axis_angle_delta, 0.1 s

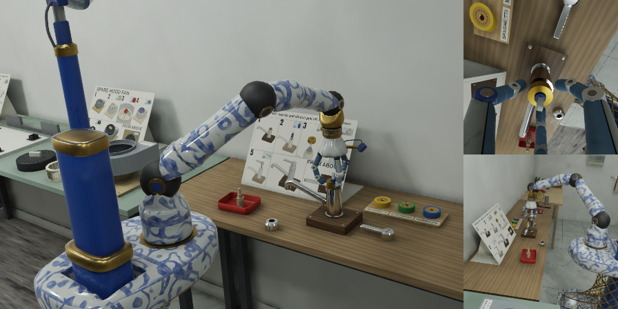R 561 -227 930, 0 0 -100, -99 16 0, 54, tips 0 -35 147, 30 17 147, -31 18 146. Camera -853 -1123 1659, 68 64 -35, 66 -75 -9

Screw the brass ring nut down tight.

position: 0.0 0.0 -0.1; rotation: -0.09 -0.15 -0.98 0.1; gripper: 4.4; thumb: 0.0 0.5 0.0; index: -0.5 -0.3 0.0; middle: 0.4 -0.2 0.0
